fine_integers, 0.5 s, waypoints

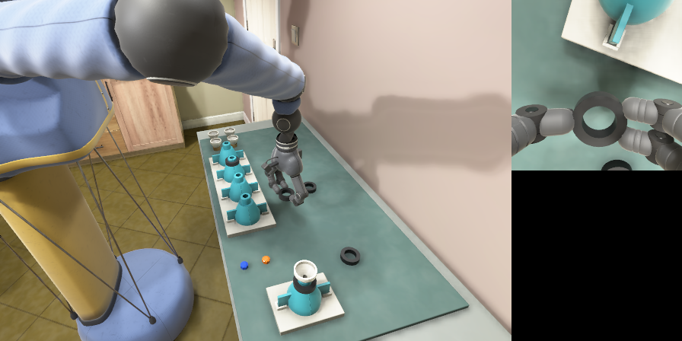R 722 -267 69, 1 0 -100, -39 92 0, 39, tips 0 -31 158, 15 31 159, -15 31 159. Base. Camera 551 -953 668, 9 81 -58, 99 -16 -6
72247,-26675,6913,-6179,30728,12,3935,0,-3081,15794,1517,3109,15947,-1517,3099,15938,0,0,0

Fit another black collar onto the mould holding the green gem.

64802,-28037,14005,-6199,30776,3,2453,0,-2327,15557,1517,2428,15738,-1517,2423,15742,-2,-1,1
